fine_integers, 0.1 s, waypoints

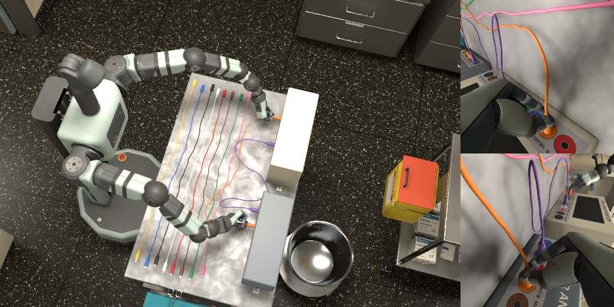R 694 -175 52, 71 -4 -71, 6 100 0, 0, tips 15 28 106, 15 46 106, 5 37 56, -9 35 50. L 694 328 52, 72 23 -65, 2 94 35, 0, tips 16 -30 105, 14 -49 107, 6 -37 56, -8 -35 50. Base. Camera 714 -695 2026, -7 38 -92, 97 25 2
69364,-17507,5220,672,23528,-252,25,1546,2818,10624,1516,4550,10620,547,3656,5636,-856,3506,4966,69447,32776,5200,2075,23075,4072,11,1615,-3014,10484,1401,-4894,10653,555,-3676,5618,-844,-3463,5036,0,0,0

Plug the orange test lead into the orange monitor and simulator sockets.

66621,-18168,7984,2373,23464,-958,180,1574,2518,10522,1431,4926,10588,544,3653,5707,-855,3513,5013,66476,32991,7927,-90,23065,4536,329,1536,-2699,10487,1313,-5201,10641,552,-3672,5687,-847,-3468,5010,13,-1,-1
